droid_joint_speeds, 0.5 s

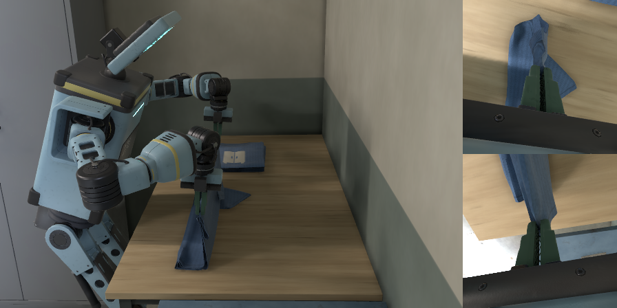R joints 94 72 -69 122 93 -100 -40, 379 -351 197, -9 1 -100, 100 -2 -9, 4. L joints 96 63 -70 123 92 -101 -31, 388 289 201, -8 -1 -100, 100 -2 -8, 3. Torso joints 456. Base. Camera 529 -1630 831, -4 94 -34, 100 3 -3

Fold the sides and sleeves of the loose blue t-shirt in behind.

[-0.01, -0.16, -0.14, -0.27, -0.08, 0.06, -0.12, 1.00, -0.08, -0.13, -0.07, -0.28, -0.10, 0.04, -0.15, 0.99, 0.001, 0.000, 0.000, 0.000]
